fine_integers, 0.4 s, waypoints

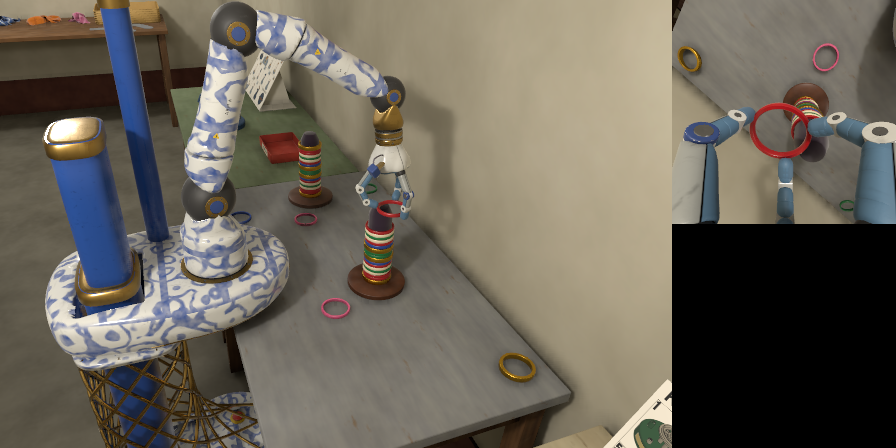R 452 -64 261, 4 -14 -99, -25 96 -14, 62, tips 0 -45 149, 30 19 133, -30 20 133. Base. Camera -9 -990 837, 29 80 -52, 95 -33 2
45188,-6415,26135,-4029,30823,-2205,6174,0,-4522,14943,2986,1925,13299,-3000,1966,13340,0,0,0

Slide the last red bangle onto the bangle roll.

45258,-91,25935,-4441,30805,-2089,4722,0,-3761,14840,2554,1614,13104,-2530,1597,13117,39,0,0
